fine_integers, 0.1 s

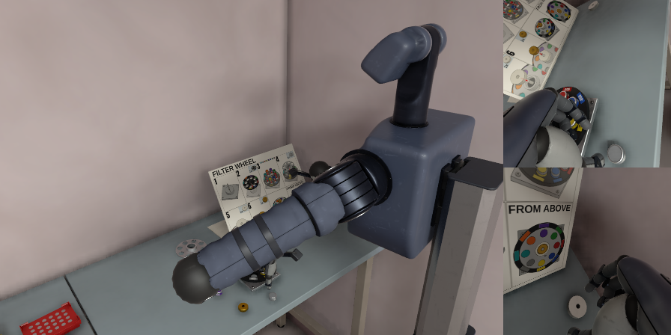R 475 -305 89, 0 0 -100, 39 -92 0, 32, tips 15 15 124, 15 79 125, 6 43 74, -10 40 66, -21 39 59. L 353 126 59, -1 0 -100, -54 84 0, 20, tips 15 -22 124, 15 -72 125, 6 -44 74, -10 -41 65, -22 -39 60. Camera -285 844 891, 63 -65 -42, -72 -69 -3
47463,-30493,8922,-30773,-6212,11,3173,1545,1471,12446,1529,7942,12538,643,4345,7387,-972,4049,6632,-2110,3929,5923,35317,12589,5904,8836,-30087,24,2039,1533,-2230,12444,1516,-7178,12511,594,-4360,7390,-975,-4096,6548,-2173,-3912,5969

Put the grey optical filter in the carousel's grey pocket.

47479,-30535,8921,-30778,-6216,9,3172,1550,1473,12447,1530,7952,12538,641,4369,7330,-977,4056,6555,-2174,3948,5913,33773,13410,3790,9368,-29944,39,2071,1544,-2211,12446,1500,-7142,12504,568,-4395,7382,-973,-3995,6584,-2159,-3915,5990
